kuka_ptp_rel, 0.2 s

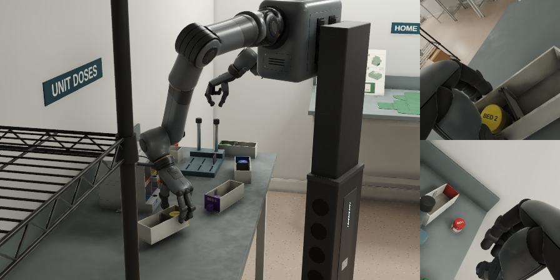R joints 62 78 -104 127 3 -35 90, 480 -142 205, 7 5 -100, 90 42 8, 16, tips 17 30 123, 25 63 124, 6 63 124, -13 41 66. L joints -11 93 -50 113 78 -69 -163, 148 516 61, 0 0 -100, 100 -9 0, 52, tips 17 -10 123, 26 -78 124, 6 -78 124, -14 -43 56. Torso joints 884. Base. Camera -805 1634 771, 57 -76 -31, -80 -60 0

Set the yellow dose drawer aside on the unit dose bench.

R: GRIP(16.3)
L: PTP_REL {A1 0.27, A2 -1.81, A3 -0.73, A4 -1.27, A5 -1.92, A6 -0.20, A7 0.28}
L: GRIP(37.7)
